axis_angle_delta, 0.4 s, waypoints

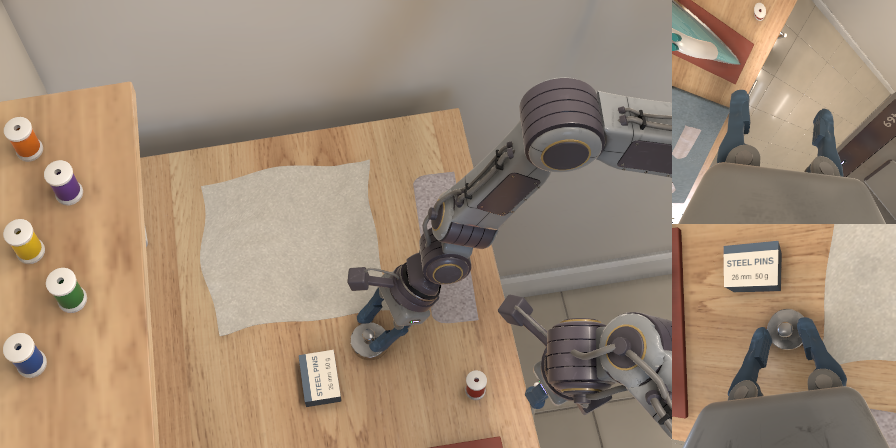R 517 -223 43, 57 14 -81, 24 -97 0, 30. L 323 -15 308, -11 -24 -96, -93 -31 18, 72. Camera 561 398 1480, -1 -48 -88, -99 14 -7

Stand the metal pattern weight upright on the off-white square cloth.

right position: 0.4 0.0 -1.1; rotation: 0.05 -0.96 -0.28 0.2
left position: 0.0 0.0 0.0
